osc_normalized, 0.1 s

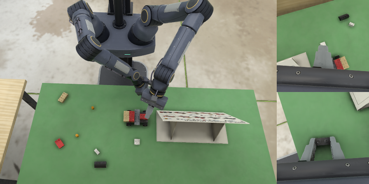R 383 205 20, 14 49 -86, 96 -28 0, 31. L 623 176 293, 53 -25 -81, -42 -91 0, 0. Base. Camera 949 111 1214, -44 2 -90, -2 100 3

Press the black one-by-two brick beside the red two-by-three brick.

[0.000, 0.000, 0.000, 0.000, 0.000, 0.000, 1.00, 0.000, 0.000, 0.000, 0.000, 0.000, 0.000, 1.00, 0.000, 0.000, 0.000]
